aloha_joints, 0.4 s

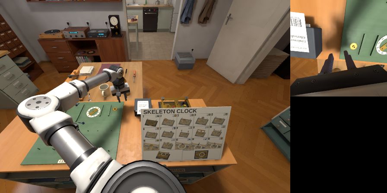R joints -59 99 102 91 81 78 131, 776 139 104, 0 -1 -100, -32 95 -1, 34. Torso joints 669. Base. Camera 251 -2 662, 70 -2 -71, -3 -100 0
[-1.032, 1.722, 1.776, 1.591, 1.412, 1.360, 2.286, 0.31, 0.669, 0.000, 0.000, 0.000]

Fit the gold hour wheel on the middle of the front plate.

[-1.109, 1.680, 1.820, 1.517, 1.428, 1.332, 2.283, 0.31, 0.669, 0.000, 0.000, 0.000]
